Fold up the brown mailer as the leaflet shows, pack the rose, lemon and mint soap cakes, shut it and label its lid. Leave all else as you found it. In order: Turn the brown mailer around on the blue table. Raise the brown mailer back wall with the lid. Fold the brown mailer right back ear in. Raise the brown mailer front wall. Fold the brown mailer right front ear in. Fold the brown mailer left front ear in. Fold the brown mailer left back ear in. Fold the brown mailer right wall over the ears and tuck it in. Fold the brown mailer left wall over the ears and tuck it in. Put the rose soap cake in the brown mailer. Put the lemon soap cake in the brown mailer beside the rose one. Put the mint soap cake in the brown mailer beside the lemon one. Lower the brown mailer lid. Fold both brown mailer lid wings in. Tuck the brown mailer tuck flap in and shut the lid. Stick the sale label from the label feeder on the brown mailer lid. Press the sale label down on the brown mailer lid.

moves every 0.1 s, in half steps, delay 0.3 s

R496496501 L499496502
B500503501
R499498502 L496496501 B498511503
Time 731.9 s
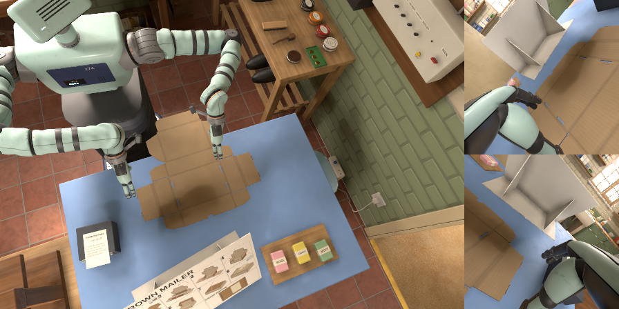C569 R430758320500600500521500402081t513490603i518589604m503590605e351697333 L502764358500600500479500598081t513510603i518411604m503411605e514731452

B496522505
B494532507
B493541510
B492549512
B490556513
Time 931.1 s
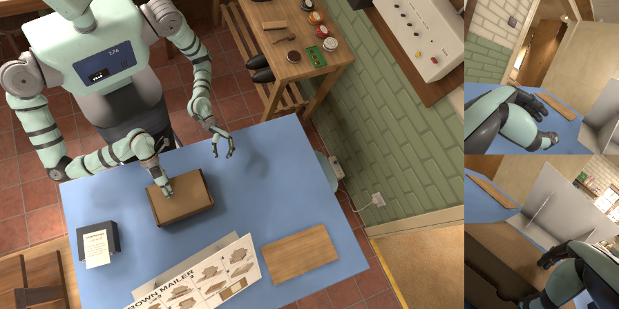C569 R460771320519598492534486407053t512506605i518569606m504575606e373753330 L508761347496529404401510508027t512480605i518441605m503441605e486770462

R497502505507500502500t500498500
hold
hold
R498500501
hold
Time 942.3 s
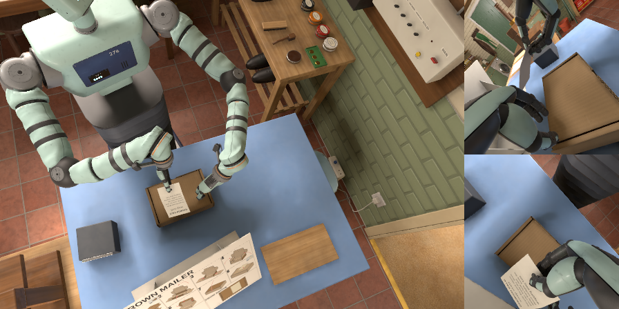C569 R465746312530556423480583553000t514535603i517544604m505541605e392724318 L494761314498600498575503566026t513480604i518442605m503442605e515719401

hold
hold
hold
Rt500512495m500495497
R496496501
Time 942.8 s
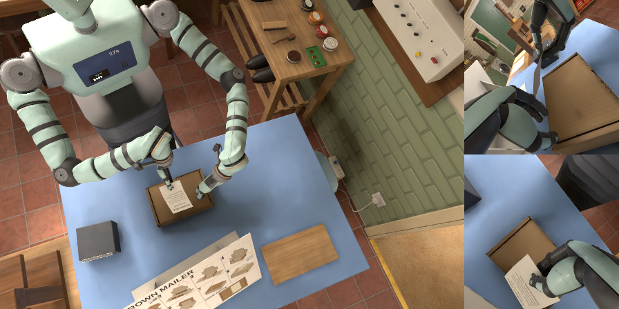C569 R464751314531556423479583552000t514535603i517544604m504540604e392727319 L494761314498600498575503566026t513480604i518442605m503442605e515719401

R494496502
hold
hold
hold
R497506503494498510500
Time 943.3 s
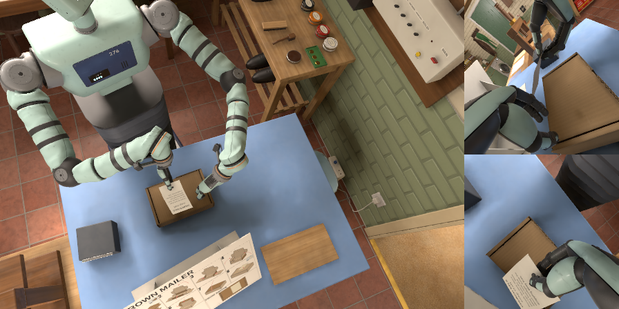C569 R464751314531556423479583552000t514535603i517544604m503540604e391727319 L494761314498600498575503566026t513480604i518442605m503442605e515719401

R497514505491496519500
R498518507490494524500e522478504
R498518507490494524500e523470502
R496516507492494523500e524474504
R496516507493496521500t499512495e523478506
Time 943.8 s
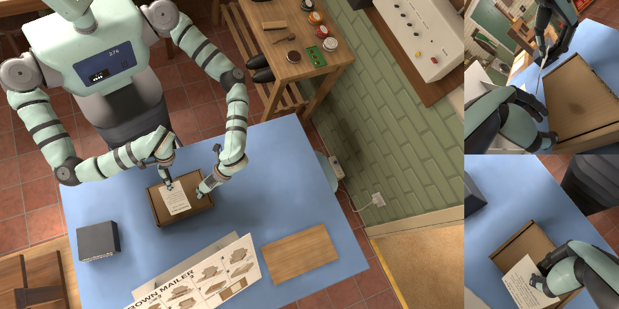C569 R463754315526555421467582547000t514535603i517544604m503540604e394724320 L494761314498600498575502566026t513480604i518442605m503442605e515719401

R497508503495498512500
R497500503
hold
hold
R497508503501502502500
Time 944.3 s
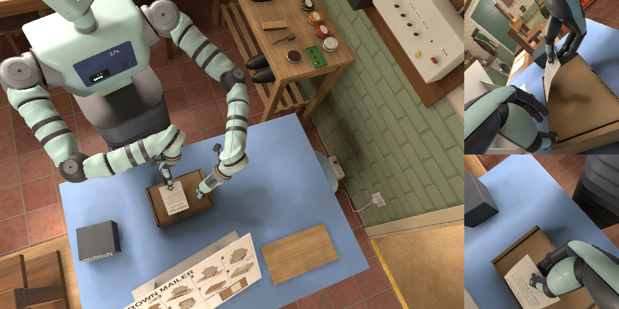C569 R463758315521554418454579541000t514535603i517544604m503540604e399719321 L494761314498600498575503566026t513480604i518442605m503442605e515719401

R499518504501504502500
R499516504500504500500
R497512503
R495512505
R493514510 L491498498500502500500
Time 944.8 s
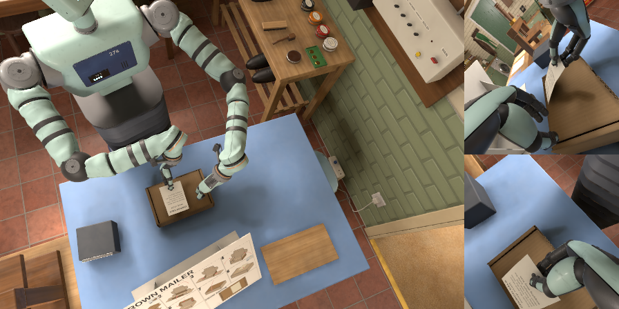C569 R463761316519554418455579542000t514535603i517544604m503540604e400720322 L494761314498600498575503566026t513480604i518442605m503442605e515719401

R493516512 L461506488500512500500
R494516510 L431514478500522500500
R493516506t498512495 L417516471500528500500
R493518504 L415518472499528498500
R495518504 L422522474498526499500
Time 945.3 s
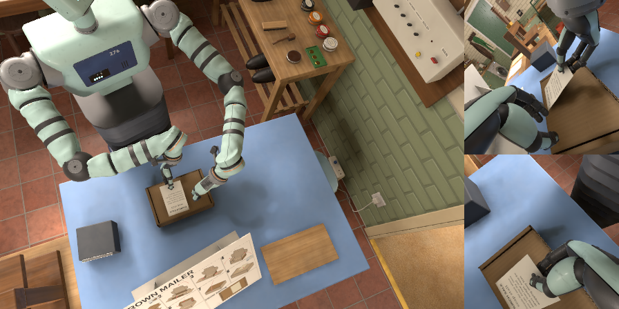C569 R462766318519554418455579542000t514535603i517544604m503540604e399724323 L487763311497600499580503559026t513480604i518442605m503442605e510720396

R499514502 L434524479498522501500
R499506502 L459530489500512500500
R499500502 L483534499
L497528503
Rt499509497i500496499m501496498 L499520502
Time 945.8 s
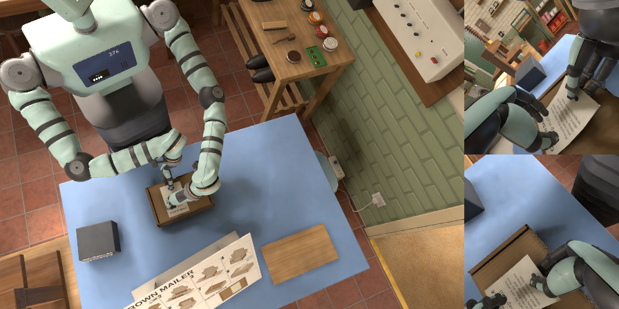C569 R462771318518554418455579542000t513535603i517544604m503541605e399727324 L469771304497600499591503541026t513480604i518442605m503442605e495723384

Rt499503499i500498499m500498499
Rt500499500i500501500m500501500 L499510504500502500500
Rt500499500 Lt500501501i500499500
Rt500498500i500502500m500502500 L501508502500500500500
Rt500498500i500503500m500502500
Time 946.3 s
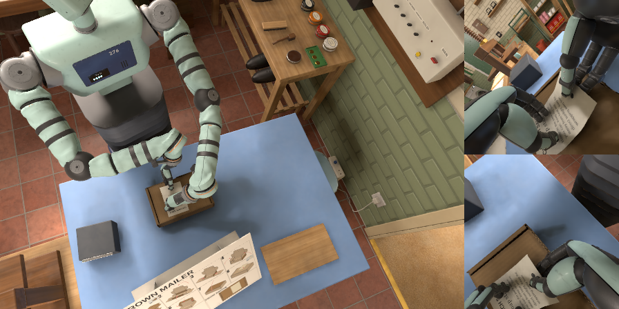C569 R462771319519554418455579542000t513533604i517545604m503541605e399727324 L468774304498600499592503540026t513480604i518442605m503442605e493724384

Rt500498500i500503500m500502500 Lt499502501
Rt500499500m500502499
Ri500502500 Lt498503501
hold
R497496503t500499500i500502500m500501500
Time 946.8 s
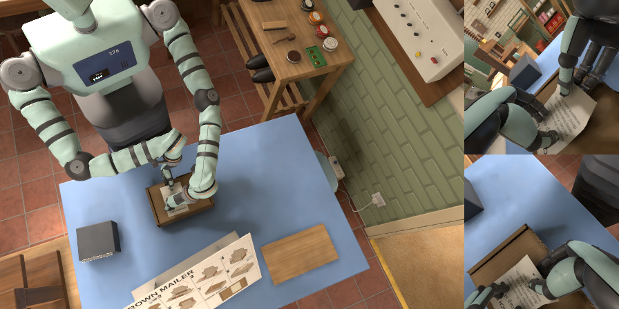C569 R462771319519554418455579542003t513531604i517549604m503545605e399727324 L468774304498600499592502540025t514479604i518441605m503442605e493724383

R495494512t500496500i500505500m500507500 Lt498503501
R491490519i501506500
R487492527t500495501i501506501m500506501 Lt498504501
R486496531i500502501
R484498538i500499501m500502501e502498501
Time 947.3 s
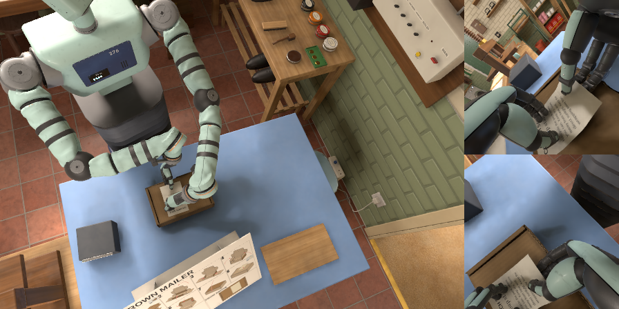C569 R461770321519554418455579542012t513528604i517554604m503551604e399726324 L468774304498600499592502540026t513479605i518441605m503442605e493724383

R482500540e501502502
R486514531504502491500t500499500i500498500
R491526521509504481500
R490532517510504476500 Lt498504500
R490532517509504474500
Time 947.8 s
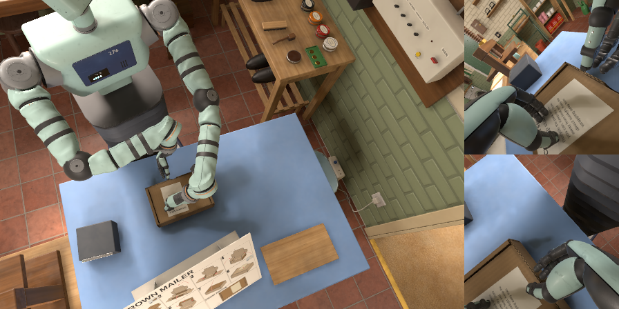C569 R457771331520554418457580542017t513525605i518555606m503554606e398727323 L468774304498600499592502540026t513479605i518441605m503442605e493724383

R491532519509504474500
R492530517508502477500
R494518510 L501508504
R499504502501500498500
hold
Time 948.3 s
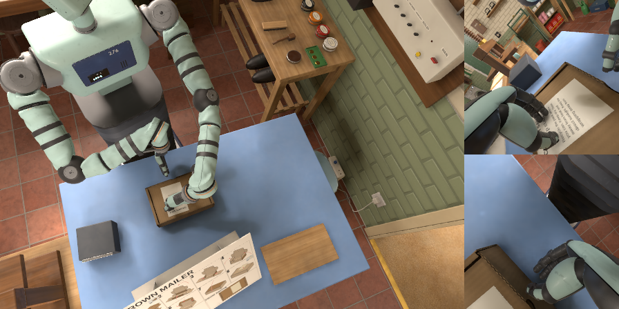C569 R455781336530556423478583551017t513524605i518554605m503554606e387741325 L468774304498600499592502540027t513480604i518441605m503442605e493724383

hold
hold
Lt499504501
hold
R500500500
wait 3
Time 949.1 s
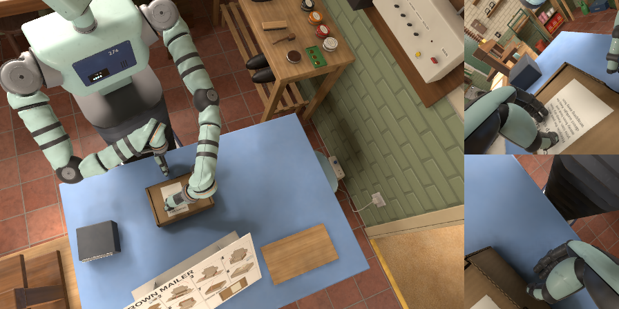C569 R455782336531556423479583552017t513524605i518554605m503554606e386742325 L468774304498600499592502540027t512480604i518441605m503442605e493724383

R507498488 L496508514
R510498476 L491510527
R508498483 L491510534t503503501
L489510536
L489510536t508503501e526514526
L489510536t510502501
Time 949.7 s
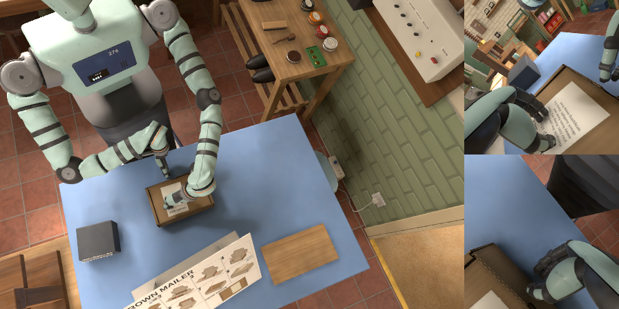C569 R456782332531556423479583552017t513524605i518554605m503554606e386742325 L467774307499600499592502540027t505481604i518441605m503442605e498726387

L489510534t511502501
L488510532t513501501
L486508533t512500501
L488510532
L492510523t509499501
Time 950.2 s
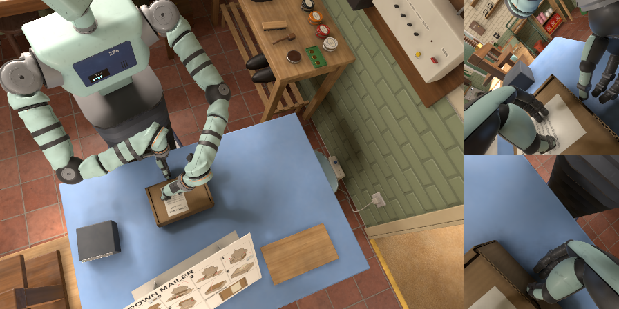C569 R457782332531556423479583552017t513524605i518554605m503554606e386742325 L464775315499600498592502540029t509482604i518441605m503442605e504729394

hold
hold
hold
R480482524t500498500i500502500m500502500 L508472508t506502500i500499500m500498500
R462468542500498500500e490496493 L523438514t506503500i500498500m500497500
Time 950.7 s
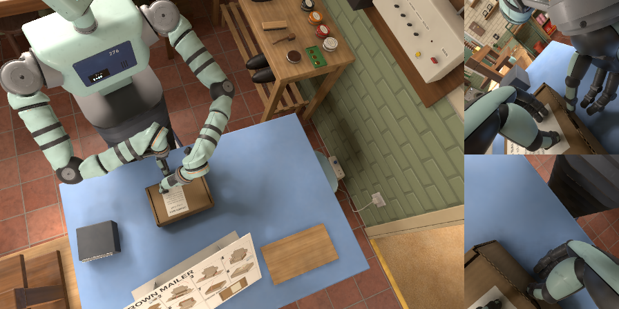C569 R457782332531556423479583552017t513524605i518554605m503554606e386742325 L462775320498600499592502540027t514481605i518441605m503442605e507729396

R461466525500496500500t500493500i500507500m500507500 L541438520t497506499i500494500m500493500
R464470504500494500500t500498500i500502500m500502500 L557458525t494501499i500498500m500498500
R464472491500494500500t500494500i500506500m500506500 L563472526t494505500i500494500m500494500
R465472487500494500500t500499500i500501500m500501500 L565476523t496502500i500498500m500498500
R465472487500496500500t500493500i500506500m500506500 L565478525t498508500i500493500m500493500
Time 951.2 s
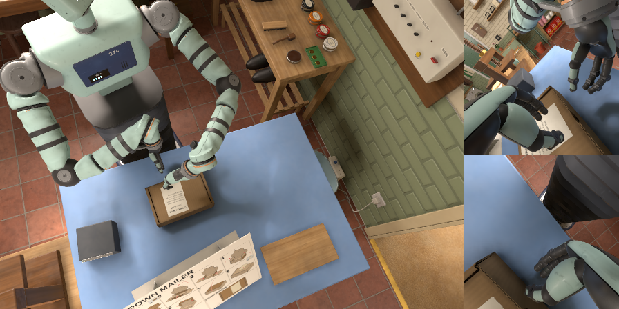C569 R449776337533556424478583551027t513520605i518559605m503559606e382740322 L471764324498600499592503540036t516485605i518437605m503436605e513724401

R465472487498496501500t500498500i500501500m500501500 L565478525t499502500i500498500m500499500
R465472487499494502500t500494500i500506500m500506500 L565476525t500506500i500494500m500494500
R465474487501494502500t500499500i500501500m500501500 L564476528t500502500i500498500m500498500
R465474487500496500500t500494500i500506500m500506500e463490488 L563476526t500507500i500493500m500493500
R465472487500496500500t500498500i500501500m500501500 L563478526t500503500i500498500m500498500
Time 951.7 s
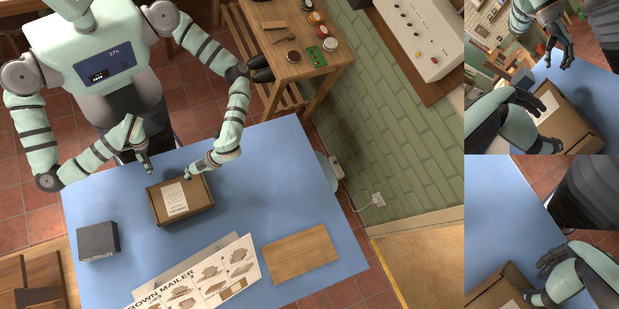C569 R440768334538556426475583549037t512515605i518564606m503564606e373734315 L490758330497600499592503540047t513490605i518431605m503431605e521720410

R465472487500494500500t500493500i500506500m500506500 L563476526t500507500i500493500m500493500
R465474487500494500500t500498500i500501500m500502500 L558478523t500511500i500490500m501489500
R465474487498494501500t500494500i500506500m501507500 L535486515t500515499i500486499m501485500
R467474486498496501500t500490500i500510500m501510500 Lm500489500
R479484491501498502500t501485500i500515500m500515500
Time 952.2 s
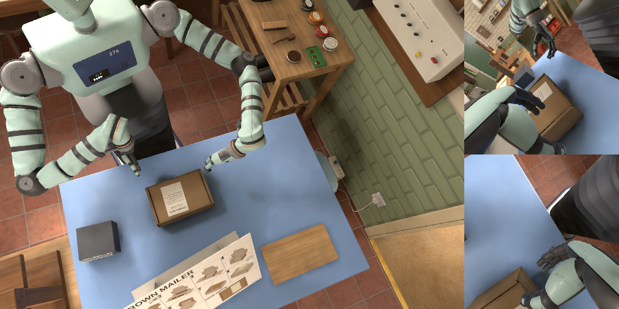C569 R431761330542556429472583548049t512509605i518570606m503570606e362729312 L508752337497600499592503540067t513500605i518421606m503421606e525715416

Rt501485498i500513499m500515499
Ri500509498 Lt500501500
hold
hold
L499496502
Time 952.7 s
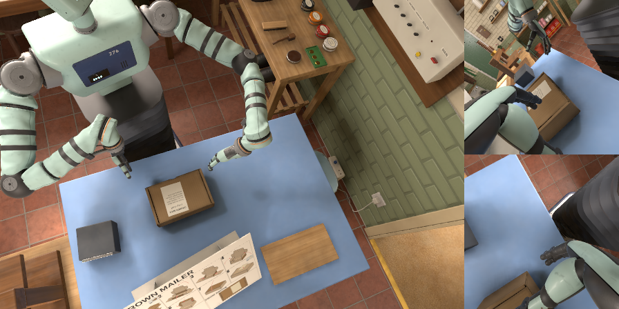C569 R426758328543556430470583548081t513491604i518587605m504588605e358726310 L509752338497600499592503540081t513511603i518411604m503411606e525715417

R497496503
L497496503
hold
hold
hold
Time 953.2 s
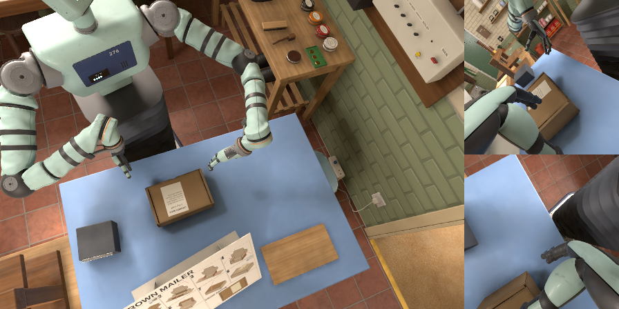C569 R426758328543556429470583548081t513490603i518587605m504590605e358726310 L509752338498600499592503540081t513511603i518411604m503411606e525715417

hold
hold
hold
hold
hold
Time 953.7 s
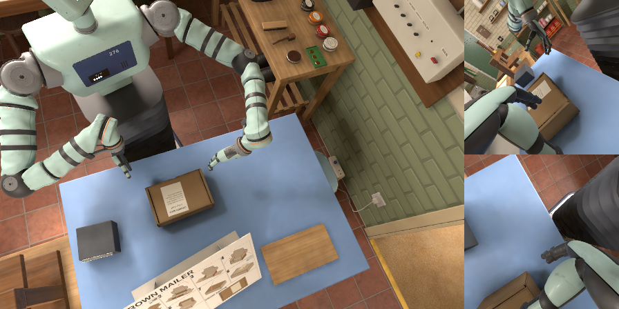C569 R426758328543556429470583548081t513490603i518588605m504590605e358726310 L509752338497600499592503540081t513511603i518411604m503411606e525715417

hold
hold
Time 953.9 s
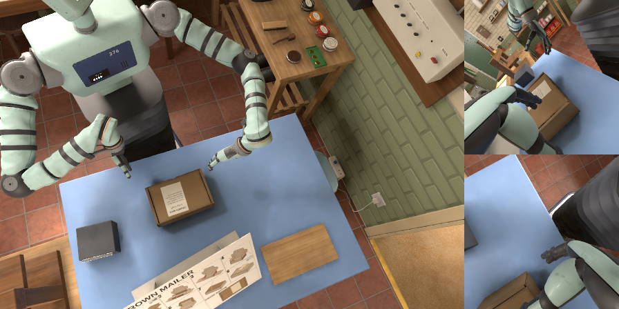C569 R426758328543556429470583548081t513490603i518588605m504590605e358726310 L509752338497600499592503540081t513511603i518411604m503411606e525715417

hold
hold
hold
hold
hold
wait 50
done
